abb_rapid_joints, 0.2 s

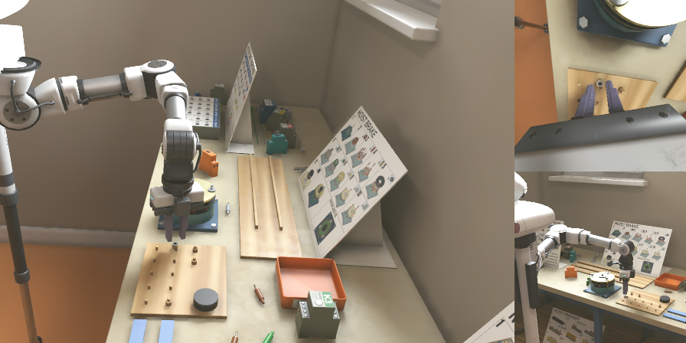R joints -20 101 94 105 80 84 -15, 655 -263 48, 0 0 -100, 93 36 0, 21. Torso joints 607. Base. Camera 692 -1167 684, 13 88 -45, 99 -9 11
MoveAbsJ [-20.4,101.0,93.5,105.3,80.1,83.7,-15.1], vmax, fine, tool0;
g_MoveTo 21.1;
Set_torso [607.1];
Set_base [0.0,0.0,0.0];

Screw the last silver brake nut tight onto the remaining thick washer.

MoveAbsJ [-20.2,99.9,95.0,105.5,81.6,82.5,-15.4], vmax, fine, tool0;
Set_base [0.0,0.1,0.0];
